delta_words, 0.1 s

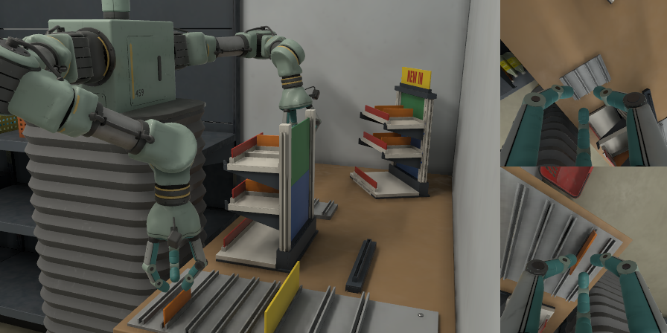R -133 428 831, -1 100 0, -94 -1 35, 26, tips 0 -21 147, 18 10 147, -19 11 147. L 147 300 1451, 18 98 -7, 93 -19 -32, 36, tips 0 26 147, 23 -13 146, -23 -13 146. Base. Camera 1260, 0 25 97, 100 0 0

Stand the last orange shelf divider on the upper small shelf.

R down 25 near 1 tipaway 0 close 10t500505500i495497500m504498500 L right 0 open 1i500500500m500500500 B500500500
